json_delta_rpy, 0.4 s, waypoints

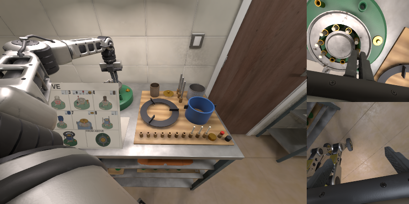R 250 -379 214, 0 0 -100, 0 -100 0, 110. L 465 559 158, 2 2 -100, 65 -76 0, 6. Base. Head 33 41. Camera 111 46 480, 63 41 -66, 54 -84 0

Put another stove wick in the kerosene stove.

{"right": {"position": {"x": 0.0, "y": -0.1, "z": -0.1}}, "left": {"position": {"x": 0.1, "y": 0.1, "z": -17.8}, "rotation": {"roll": 0.0, "pitch": -0.1, "yaw": 0.0}}}
